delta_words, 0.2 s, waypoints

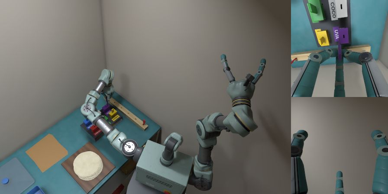R 399 551 638, 16 -18 97, 90 44 -6, 142, tips 0 -82 147, 71 41 147, -71 41 147. L -196 1320 1084, -3 100 -4, -95 -2 32, 3, tips 0 11 145, 8 -5 146, -7 -4 145. Base. Camera 1533, 5 76 64, 100 -7 0

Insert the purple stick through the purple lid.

R right 0i500500500m500500500 L left 19 down 7 away 5 ccw 7 tipleft 1 close 3t500489494i487511491m512506492 B500500500
